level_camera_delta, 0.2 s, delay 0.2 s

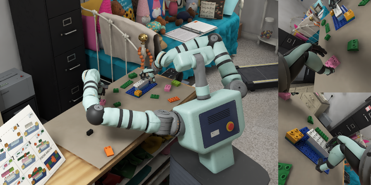R 42 1031 1781, -3 100 1, -81 -3 59, 28, tips 13 10 91, 13 66 91, 5 36 62. L -215 1033 1625, 0 100 -1, -18 -1 -98, 50, tips 13 -8 105, 20 -71 106, 6 -71 105. Base. Camera 1092, 0 53 85, 100 1 0

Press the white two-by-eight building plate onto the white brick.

R500480500499500497504t500500500i499507504m500500500 L499500501t500500500i500500500m500500500 B500500500
